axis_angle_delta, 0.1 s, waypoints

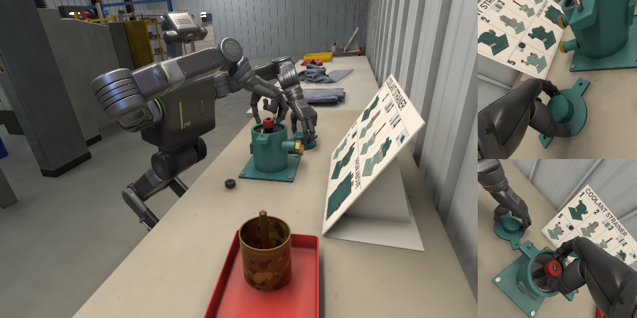R 478 -44 169, 0 0 -100, 85 52 0, 44, tips 15 16 125, 23 75 126, 6 75 126, -10 42 58, -22 41 53. L 486 167 33, -1 0 -100, -85 53 0, 67, tips 15 -6 124, 24 -88 125, 7 -88 125, -10 -40 66, -21 -39 60. Base. Camera 907 -746 436, -56 70 -43, 81 58 -10

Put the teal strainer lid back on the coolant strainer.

right position: 0.0 0.1 2.4; rotation: -0.08 -0.79 0.61 0.1; gripper: 4.9; thumb: 0.0 -0.2 0.0; index: 0.0 0.3 0.0; middle: 0.0 0.3 0.0; ring: 0.0 -0.2 0.4; little: 0.1 -0.2 0.4
left position: 0.0 0.0 0.1; rotation: -0.07 -0.31 -0.95 0.7; gripper: 6.8; thumb: 0.0 0.1 0.0; index: 0.0 -0.1 0.0; middle: 0.0 0.1 0.0; ring: 0.0 0.0 -0.1; little: 0.0 0.0 0.0
base: 0.0 0.1 0.0
